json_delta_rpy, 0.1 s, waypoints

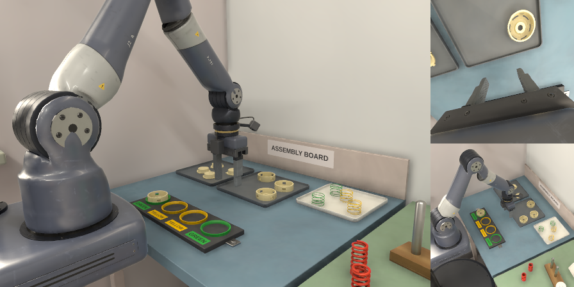R 481 40 65, 0 1 -100, 0 -100 -1, 65. Base. Camera -101 -600 365, 63 74 -23, 76 -65 -4

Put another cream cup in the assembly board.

{"arm": {"position": {"x": 41.9, "y": -38.2, "z": 0.6}, "rotation": {"roll": -0.3, "pitch": -0.2, "yaw": 0.0}}, "base": {"forward": 0.2, "left": 0.1, "turn_left": 0.0}}
